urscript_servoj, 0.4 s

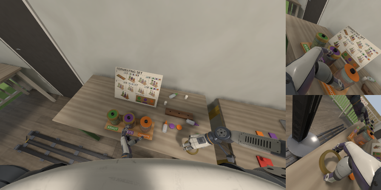R joints 21 80 -77 108 112 -34 -100, 241 -324 58, 0 -1 -100, -10 100 -1, 82, tips 15 -2 125, 24 96 126, 6 95 125, -10 41 57, -21 41 52. L joints -38 13 -38 112 83 42 -8, 314 51 141, 75 -56 -34, -60 -80 0, 96, tips 15 11 123, 24 -105 125, 6 -105 125, -10 -40 66, -22 -40 59. Torso joints 915. Base. Head 0 52. Camera 124 -1 769, 62 0 -79, 0 -100 0
servoj([0.3586, 1.4001, -1.3431, 1.8900, 1.9604, -0.5862, -1.7535]) # right
rq_move(36) # right
set_thumb([0.015, -0.002, 0.125]) # right
set_index([0.024, 0.096, 0.126]) # right
set_middle([0.006, 0.095, 0.125]) # right
set_ring([-0.010, 0.041, 0.057]) # right
set_little([-0.021, 0.041, 0.052]) # right
servoj([-0.6605, 0.2206, -0.6704, 1.9631, 1.4481, 0.7334, -0.1436]) # left
rq_move(0) # left
set_thumb([0.015, 0.011, 0.123]) # left
set_index([0.024, -0.105, 0.125]) # left
set_middle([0.006, -0.105, 0.125]) # left
set_ring([-0.010, -0.040, 0.066]) # left
set_little([-0.022, -0.040, 0.059]) # left
set_torso([0.915])
set_base([0.000, 0.000, 0.0000])
set_head([-0.0017, 0.9070])

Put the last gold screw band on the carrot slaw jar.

servoj([0.5279, 1.2617, -1.3089, 2.0277, 1.6593, -0.7778, -1.3637]) # right
rq_move(76) # right
set_thumb([0.015, 0.013, 0.126]) # right
set_index([0.023, 0.089, 0.126]) # right
set_middle([0.006, 0.087, 0.125]) # right
set_ring([-0.010, 0.042, 0.057]) # right
set_little([-0.022, 0.042, 0.051]) # right
servoj([-0.4736, 0.1151, -0.7251, 1.6046, 1.3337, 0.7883, 0.0595]) # left
set_thumb([0.015, 0.011, 0.124]) # left
set_little([-0.021, -0.039, 0.059]) # left
set_base([0.000, 0.000, -0.0001])
